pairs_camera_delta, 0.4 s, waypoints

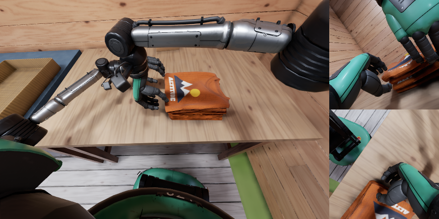R -16 -23 397, 73 38 57, -69 39 61, 38, tips 14 20 125, 21 73 125, 4 73 125, -12 74 122, -28 76 109. L -27 -142 481, 79 31 53, -62 44 65, 37, tips 14 -21 124, 21 -73 125, 4 -73 125, -13 -74 122, -27 -76 109. Base. Head 11 46. Camera 1220, -4 -55 -84

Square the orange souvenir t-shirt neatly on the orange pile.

R: position x=-9 y=-5 z=-15 rotation rx=-0.1 ry=+0.0 rz=+3.5 grip=+4 thumb thumb_x=+1 thumb_y=-2 thumb_z=+0 index index_x=+0 index_y=+1 index_z=+0 middle middle_x=+0 middle_y=+1 middle_z=+0 ring ring_x=+0 ring_y=+2 ring_z=+0 little little_x=+1 little_y=+2 little_z=+0 | L: position x=-32 y=-4 z=-6 rotation rx=+0.1 ry=+0.0 rz=+0.1 grip=+5 thumb thumb_x=+1 thumb_y=+2 thumb_z=+0 index index_x=+0 index_y=-2 index_z=+0 middle middle_x=+0 middle_y=-2 middle_z=+0 ring ring_x=+0 ring_y=-2 ring_z=+0 little little_x=+0 little_y=-2 little_z=+0 | base forward=+0 left=+1 turn_left=+0.0
